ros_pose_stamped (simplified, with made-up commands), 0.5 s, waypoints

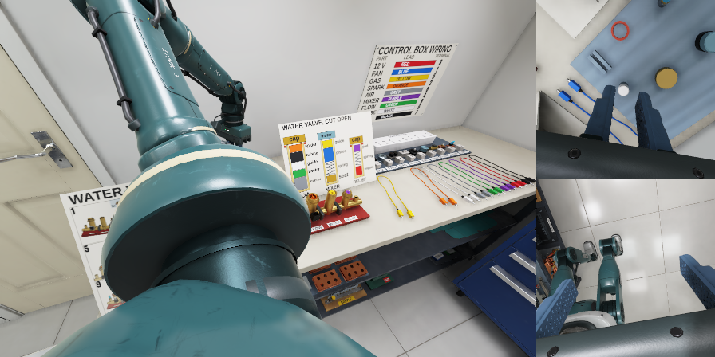R 308 -280 368, 0 0 -100, 0 -100 0, 110. L 130 635 188, -7 -7 -100, -53 85 -2, 23. Base. Head 71 38. Camera 57 81 533, 26 74 -62, 95 -33 0
right_pose: {position: {x: 0.3084, y: -0.2797, z: 0.3676}, orientation: {x: -1.000, y: 0.000, z: 0.000, w: 0.001}}
right_gripper: {position: 0.1100}
left_pose: {position: {x: 0.1296, y: 0.6355, z: 0.1876}, orientation: {x: 0.276, y: -0.960, z: 0.022, w: 0.044}}
left_gripper: {position: 0.0233}
base: {forward: 0.0000, left: 0.0000, turn_left: 0.000}
head: {pan: 1.238, tilt: 0.667}

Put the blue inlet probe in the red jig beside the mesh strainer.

right_pose: {position: {x: 0.3085, y: -0.2796, z: 0.3679}, orientation: {x: -1.000, y: 0.000, z: 0.000, w: 0.001}}
left_pose: {position: {x: -0.0009, y: 0.5979, z: 0.0982}, orientation: {x: 0.497, y: -0.865, z: 0.042, w: 0.056}}
base: {forward: 0.0000, left: -0.0001, turn_left: 0.000}
